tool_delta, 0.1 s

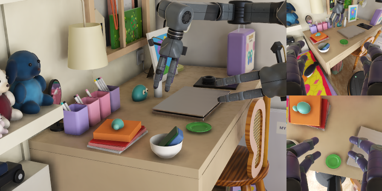R 60 460 1574, -24 97 6, 19 -1 98, 79, tips 22 -49 176, 22 49 176, -22 49 176, -22 -49 176. L 274 349 1121, -42 36 83, 89 2 45, 151, tips 22 88 176, 22 -88 176, -22 -88 176, -22 88 176. Camera 649, -1 31 95, 100 4 0

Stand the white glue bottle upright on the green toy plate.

R507551501499503503501t500499500i500500500m500500500r500500500 L500500500500500500500
